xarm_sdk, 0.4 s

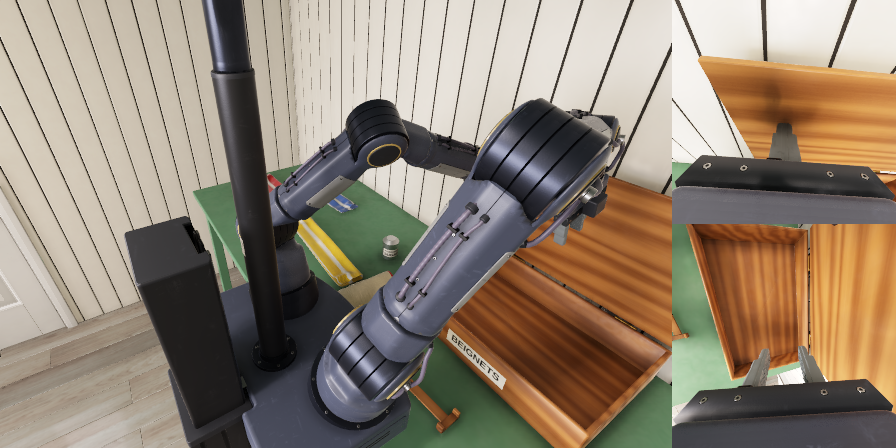R 536 -207 383, 34 0 -94, 94 0 34, 40. L 697 0 360, 91 0 -42, 0 -100 0, 0. Base. Camera -172 -469 794, 44 71 -55, 85 -53 -1
right.set_servo_cartesian([536.2, -207.0, 383.2, 160.0, -0.1, 89.8])
right.set_gripper_position(309)
left.set_servo_cartesian([697.2, 0.2, 360.4, -179.6, -64.9, -0.4])
left.set_gripper_position(0)
base.move(0.0, 0.0, 0.0)

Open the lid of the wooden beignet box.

right.set_servo_cartesian([536.2, -207.0, 383.3, 160.0, -0.1, 89.8])
left.set_servo_cartesian([708.2, -0.2, 361.8, -179.7, -64.9, -0.4])
